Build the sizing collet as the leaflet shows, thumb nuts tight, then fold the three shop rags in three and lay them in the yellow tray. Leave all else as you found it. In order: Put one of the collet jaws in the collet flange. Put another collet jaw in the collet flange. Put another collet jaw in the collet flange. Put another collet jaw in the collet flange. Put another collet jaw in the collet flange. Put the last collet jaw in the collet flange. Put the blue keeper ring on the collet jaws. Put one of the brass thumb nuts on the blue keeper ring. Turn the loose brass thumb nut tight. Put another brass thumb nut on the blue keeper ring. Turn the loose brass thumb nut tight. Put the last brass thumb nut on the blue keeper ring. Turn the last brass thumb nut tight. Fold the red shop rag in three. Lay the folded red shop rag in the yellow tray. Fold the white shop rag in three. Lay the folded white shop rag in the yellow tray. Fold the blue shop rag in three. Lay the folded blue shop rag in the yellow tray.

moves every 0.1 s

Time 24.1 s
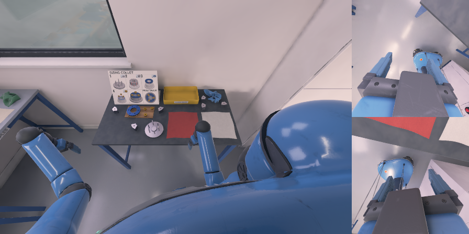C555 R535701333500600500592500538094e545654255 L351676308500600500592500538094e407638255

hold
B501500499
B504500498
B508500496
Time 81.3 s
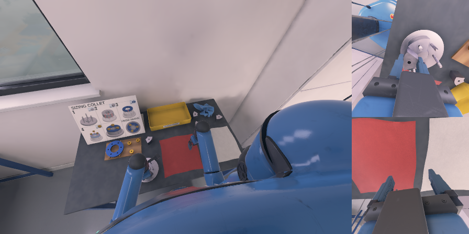C555 R535702333500600500592500538094e545654255 L457702289500600500455500589037e443654211

L500503500
L500504500
L500504500
L500503500
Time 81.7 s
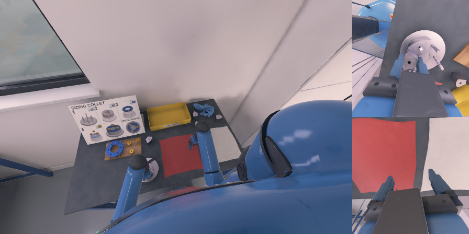C555 R535702333500600500592500538094e545654255 L457705289500600500455500589037e443654211

L500501500
hold
hold
R500499503500501500462 L500501500500500500517
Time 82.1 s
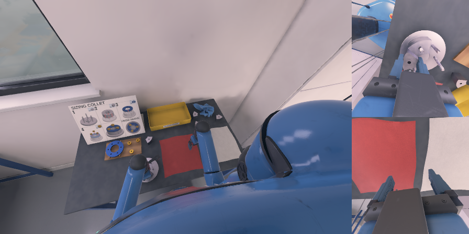C555 R535702333500600500592500538094e545654255 L457705289500600500455500589037e443654211

R500498507
R500497513500502500500
R501496518500504500500
R501496521500505500500
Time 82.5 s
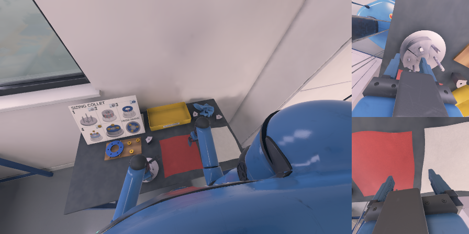C555 R535700340500600500594500534094e545654260 L457706289500600500455500589054e443654211

R501496521500505500500 L500499500
R502495520500505500500 L500493500
R502495520500505500500 L500486500
R501495520500504500500 L496476500500501500500
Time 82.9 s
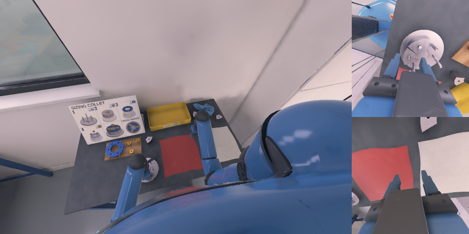C555 R535698349500600500596500527056e544654270 L457701289500600500455500589054e443654211

R501495520500504500500 L490469502500503500500
R502495520500505500500 L482476505500509500500
R502495521500505500500 L475488506500514500500
R501495521501504500500 L471494507500515500500
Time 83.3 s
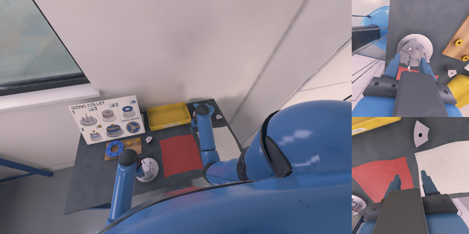C555 R536696358500600500598500520056e543653279 L448692291501600500469500595054e444654214

R501495520501504500500 L469495508500515501500
R501496520500505500500 L469497510500516501500
R501497520500505500500 L470499511500516501500
R502498521500504500500 L471499513500516501500
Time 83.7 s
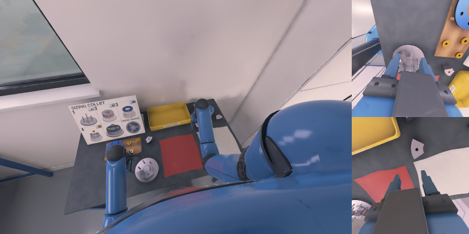C555 R537695368500600500599500513056e543650288 L434691296500600500493500600054e445654219

R502499521500504500500 L473500515500516500500
R501500521500505500500 L473501516500515500500
R501502521500505500500 L473501516500515501500
R502503520501505500500 L473501516500516501500
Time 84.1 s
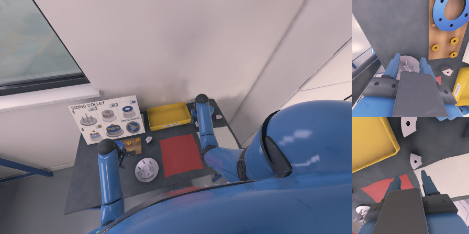C555 R537696377500600499600500505056e542647297 L422692303500600500517500599054e443654228

R502504520501505500500 L473500516500516500500
R502504520500504500500 L472500515500516500500
R501503521500504500500 L472501515500515501500
R501503520500505500500 L473501516500515501500
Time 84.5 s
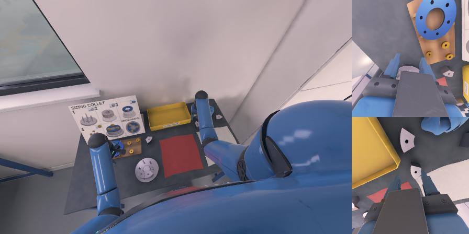C555 R538697386500600500600500498056e542643306 L410692310500600500540500592054e439653237

R501503520500505500500 L473500516501516500500
R501504521501504500500 L473500516501516500500
R502504520501504500500 L473500516500515501500
R502503520500505500500 L472500515500515501500
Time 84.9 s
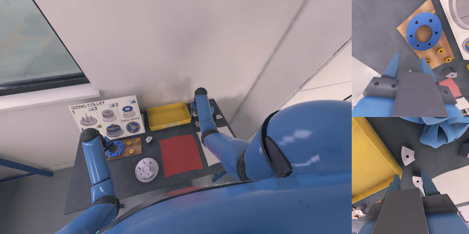C555 R539699395500600500600500491056e542638314 L397692318500600500561500579054e433650246

R501503520500505500500 L473501515500516500500
R501503520500505500500 L473501516500516500500
R502503519500504499500 L474500515500515501500
R501502515501503500500 L481500511500511501500
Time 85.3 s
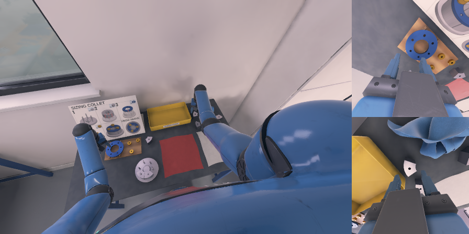C555 R539701404500600499599500484056e542629325 L386693324500600500578500563054e426645254

R500501509501502500500 L488500506501506500500
R501500503 L495499502501503500500
hold
hold
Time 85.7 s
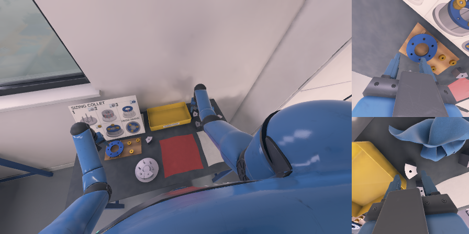C555 R540701405500600500599500483056e542627327 L384693325500600501581500559054e424644257

hold
L500500500
hold
R500501500500500500490
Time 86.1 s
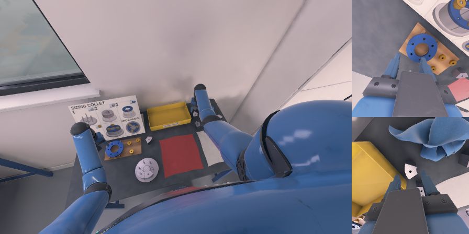C555 R540701405500600500599500483056e542627327 L384693325500600501581500559054e424644256

R500503500
R500504500
R500505499
R501505500
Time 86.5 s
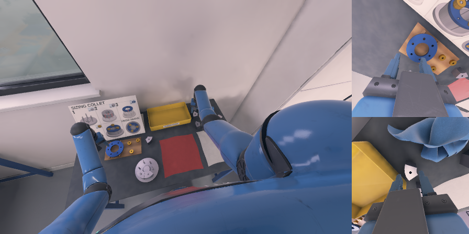C555 R539703405500600500599500483046e542626328 L384693325500600501581500559054e424644257

R501506500
R500505500
R500505499
R500505499
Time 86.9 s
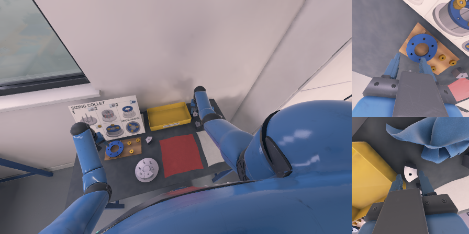C555 R540706405500600500599500483046e542625328 L384693325500600501581500559054e424644257

R501506500
R501506500
R500505500500501500500
R500505499
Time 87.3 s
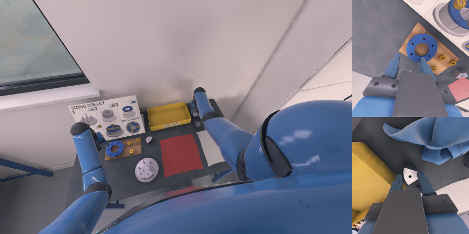C555 R540709405500600500598500482046e542624330 L384693325500600501581500559054e424644257

R500505499
R500505500
R501505500
R501505500
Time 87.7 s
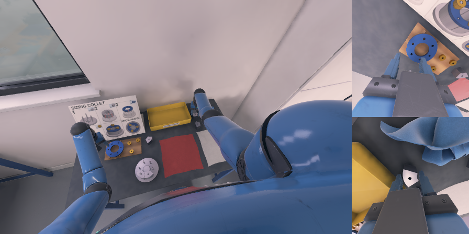C555 R540711405500600500598500482046e542622331 L384693325500600501581500559054e424644257

R500504500
R500503500
R500501499
hold
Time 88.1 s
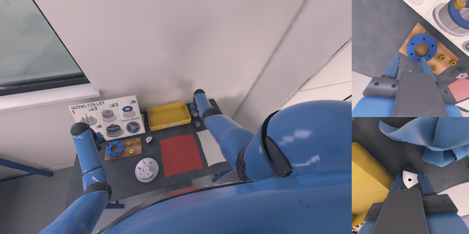C555 R540712405500600500598500482046e542621332 L384693325500600501581500559054e424644256

hold
R500500500500500500460
R500500500500500500460
R500499500500500500460
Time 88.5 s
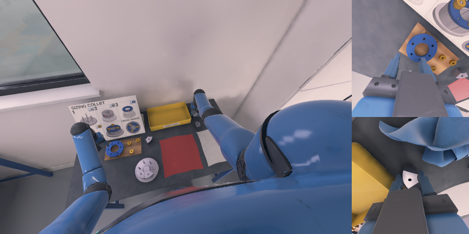C555 R540712405500600500598500482046e542620333 L384693325500600501581500559054e424644257

hold
hold
R500500500500500500490
R500500500500500500490
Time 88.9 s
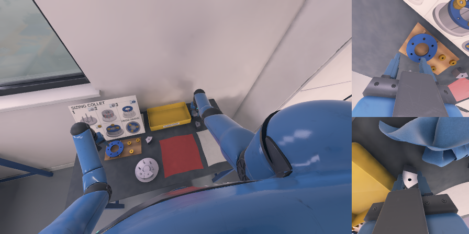C555 R540712405500600500598500482037e542620333 L384693325500600501581500559054e424644257

R500500500500500500490
hold
hold
R500494500
R500486500
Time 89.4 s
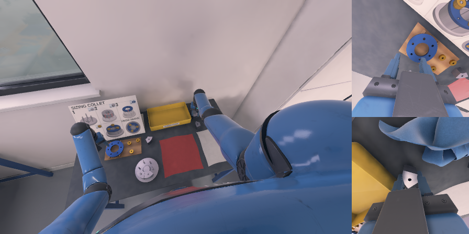C555 R540712405500600500598500482037e542621332 L384693325500600501581500559054e424644256

R500471500
R499458499
R494456493500502501500
R488462486500503500500
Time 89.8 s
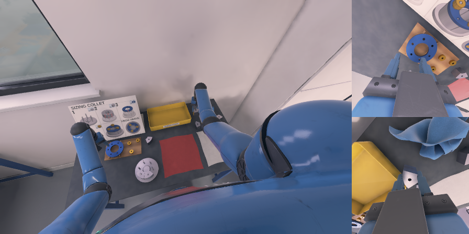C555 R539697404500600500598500481037e542629324 L384693325500600500581500559054e424644256

R480477477500506500500
R473490471500508500500
R470497468500509500500
R470498468500509500500
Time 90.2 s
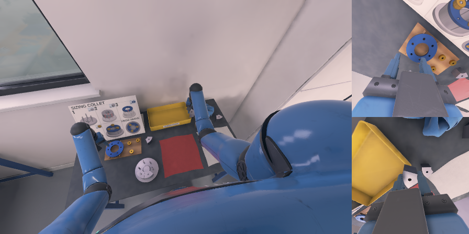C555 R528691392500600500595500470037e538638313 L384693325500600500581500559054e424644256

R470498467500509500500
R470498467500509500500
R471498468500509501500
R471498468500509501500
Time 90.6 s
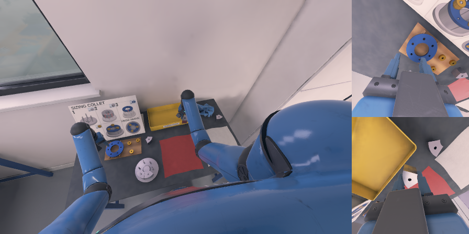C555 R515690378500600501590500457037e534645301 L384693325500600500581500559054e424644256

R471498467499509500500
R470498468499509500500
R470498468500509500500
R471498468500509500500
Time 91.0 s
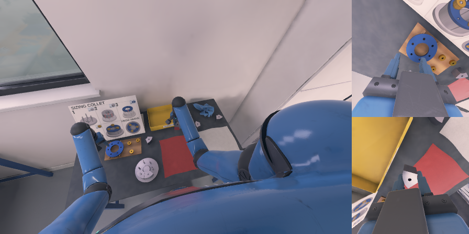C555 R502690364500600500583500445037e532648291 L384693325500600500581500559054e424644256

R471498467500509501500
R471498467500509501500
R471498468500509500500
R471498468500508500500
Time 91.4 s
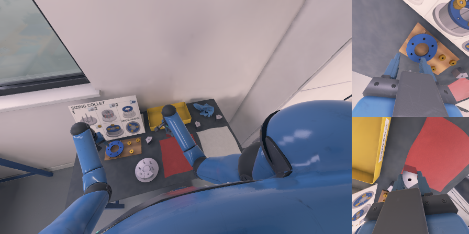C555 R490690351500600500576500435037e530651284 L384693325500600500581500559054e424644256

R470498468499508500500
R470497468499509501500
R471497468500509501500
R471498468500509500500
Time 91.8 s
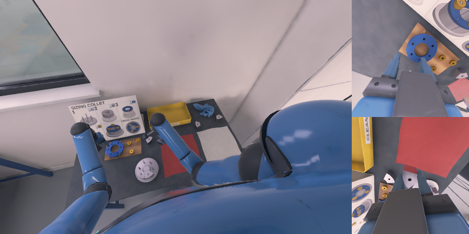C555 R475689335500600500565500424037e529651278 L384693325500600500581500559054e424644256

R471498468500509500500
R471497468500509501500
R471497468500509501500
R470498468500509500500
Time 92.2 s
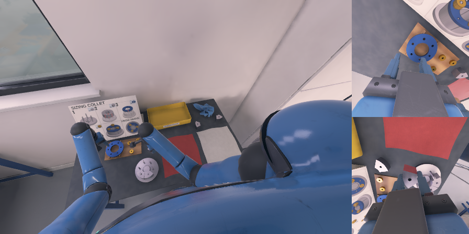C555 R462689320500600501554501416037e525651275 L384693325500600500581500559054e424644256

R470499469500508500500
R471499471499506500500
R478500479
R486500488500501501500
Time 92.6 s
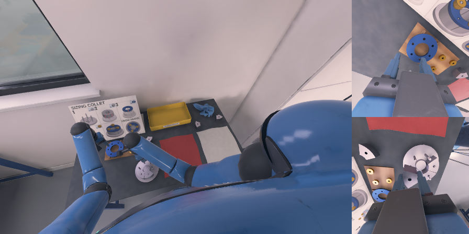C555 R450690308500600500546500411037e520650274 L384693325500600501581500559054e424644257

R494499495
R499499499
hold
hold
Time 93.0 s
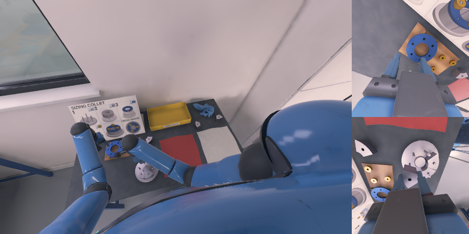C555 R448690307499600500545500411037e519650274 L384693325500600501581500559054e424644256

hold
hold
R500499500
R500501500500500499500
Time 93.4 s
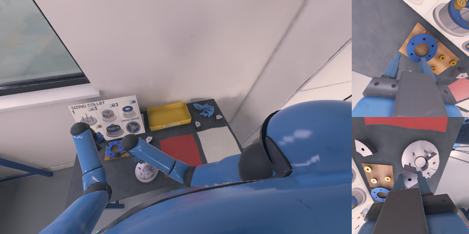C555 R448690307500600500545500411037e519650274 L384693325500600501581500559054e424644257

R500503500
R499504500
R500504499
R500503499
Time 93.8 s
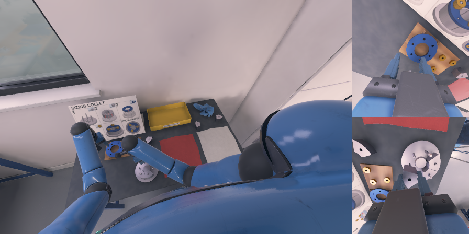C555 R448693307500600500545500411037e519650274 L384693325500600501581500559054e424644256

R500503500
R501503500
R501503500
R500504499
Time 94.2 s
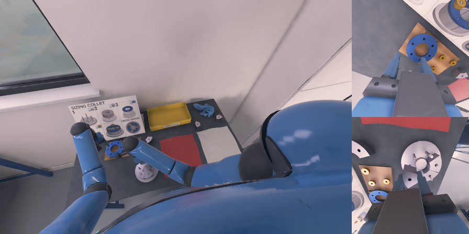C555 R448695307500600500545500411037e519650274 L384693325500600501581500559054e424644256

R500504499
R500503500
R500503500
R500503500
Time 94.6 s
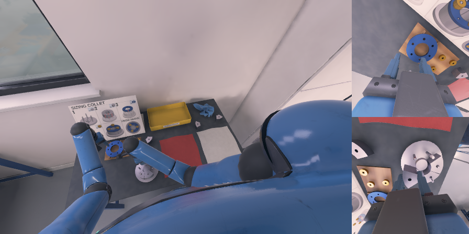C555 R448697307500600500545500411037e520650273 L384693325500600501581500559054e424644257

R500503499
R500504499
R500504500
R500503500
